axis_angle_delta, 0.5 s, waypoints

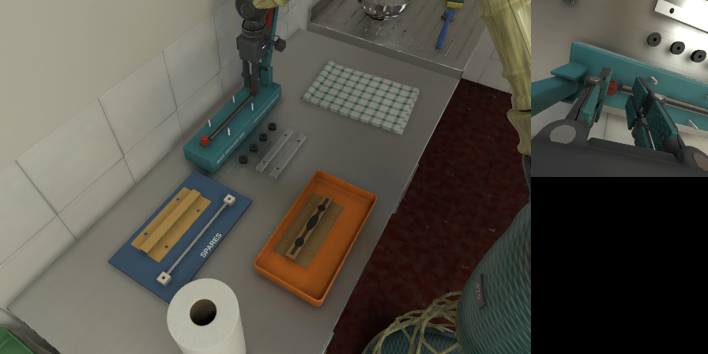R 762 -529 118, -1 1 -100, 30 95 0, 32. Base. Camera 520 365 832, 15 -60 -78, -97 -23 -1

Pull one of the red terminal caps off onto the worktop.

position: 0.9 -1.4 0.0; rotation: -0.40 -0.65 -0.65 1.0
base: 0.0 0.0 0.0
